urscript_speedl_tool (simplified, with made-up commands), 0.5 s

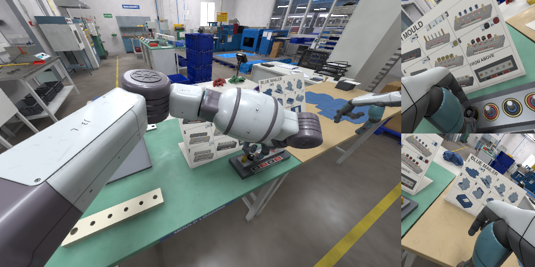R 652 342 482, -1 100 0, -34 0 94, 41, tips 21 16 154, 21 100 155, 9 54 93. L 229 457 404, 0 100 1, 67 1 -74, 11, tips 23 -36 153, 23 -79 155, 9 -56 79. Base. Head 5 39. Camera 1376, 0 63 77, 100 0 0

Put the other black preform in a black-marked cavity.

right: speedl(in_tool([0.000, 0.000, 0.000, 0.00, 0.00, 0.00]), a=5)
right: rq_move(168)
right: set_thumb([0.000, 0.000, 0.000])
right: set_index([0.000, 0.000, 0.000])
right: set_middle([0.000, 0.000, 0.000])
left: speedl(in_tool([0.000, 0.000, 0.002, 0.00, 0.00, 0.00]), a=5)
left: rq_move(227)
left: set_thumb([-0.004, 0.028, 0.007])
left: set_index([-0.003, -0.023, 0.005])
left: set_middle([0.000, 0.000, 0.000])
set_base([0.000, 0.000, 0.000])
set_head([0.00, 0.00])
